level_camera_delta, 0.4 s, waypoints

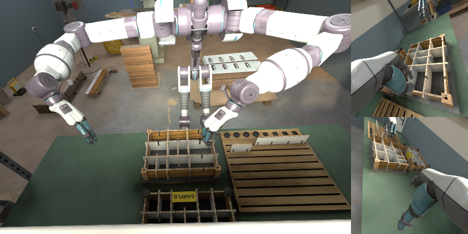R -457 587 512, 0 100 0, 75 0 -66, 119, tips 21 -14 152, 30 130 154, 6 130 155. L 125 628 479, -5 100 -4, 82 6 57, 13, tips 22 -41 154, 30 -75 155, 5 -75 155. Base. Camera 772, -4 71 70, 100 6 0

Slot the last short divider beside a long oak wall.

R501498499500500500500t500500500i500500500m500500500 L572498502500447500499t500501500i500500500m500500500 B500501500
